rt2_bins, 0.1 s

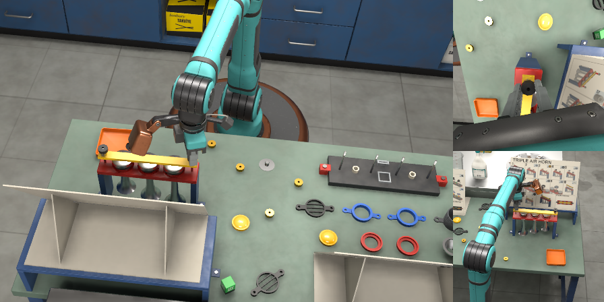R 669 -170 220, 0 0 -100, 97 23 0, 24. Camera 1609 -146 1374, -64 4 -77, 0 100 5

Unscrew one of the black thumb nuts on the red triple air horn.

0 128 128 128 128 127 170 221
